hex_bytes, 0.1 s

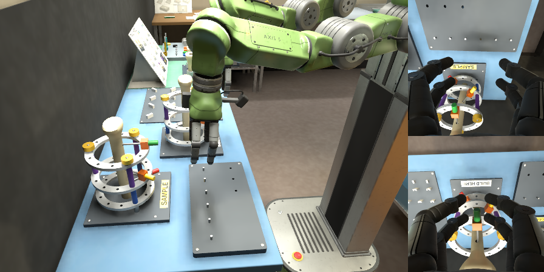R 50 379 865, -3 100 0, 7 0 -100, 27, tips 18 -22 146, 18 21 147, -18 21 146, -18 -21 147. L -8 380 539, -8 100 -1, 8 0 -100, 69, tips 18 43 146, 18 -43 147, -18 -43 147, -18 43 146. Base. Camera 564, 0 54 84, 100 0 0

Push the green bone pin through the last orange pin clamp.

7F27207A37FF7F18009808007B880080084C8008008478008007BA800800800800800800800736800800800800800800800800800800800800800800800
